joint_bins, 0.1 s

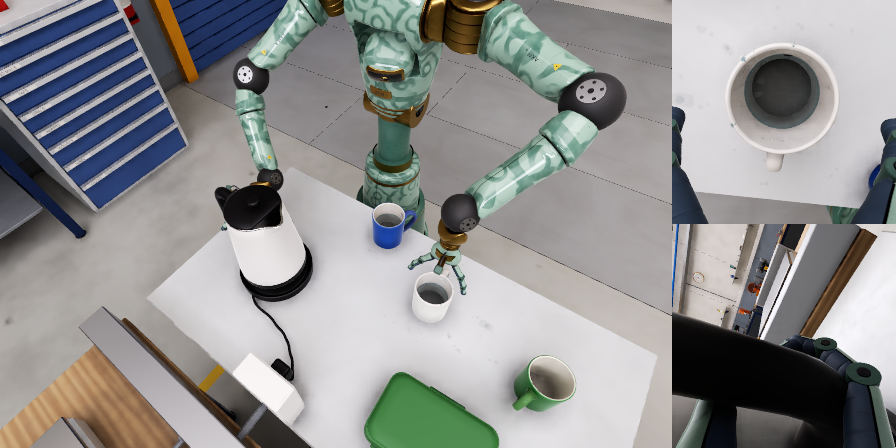R joints 57 28 -115 67 -47 -64 -64, 517 -151 119, 100 4 -4, -2 -46 -89, 0, tips 0 4 90, 0 7 94. L joints 87 71 -123 103 -115 44 -40, 363 324 128, 26 2 -97, 9 -100 1, 83, tips 0 57 92, 0 -56 93. Torso joints 551. Camera 755 430 823, -45 -41 -79, -60 79 -7

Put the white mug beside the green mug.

128 128 128 127 129 130 128 0 128 128 128 128 128 128 126 126 128 126 127 128 129 250 128 122 130 128 135 130 128
